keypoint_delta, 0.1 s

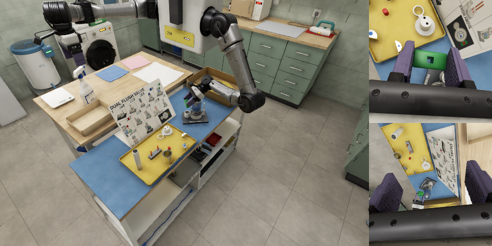R -461 391 800, 0 100 -5, -71 4 70, 94. L 19 780 1011, -73 63 -25, -32 0 95, 45. Base. Camera 1012, 0 69 72, 100 0 0

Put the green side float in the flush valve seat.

R500500500 L540478527502498505489498521
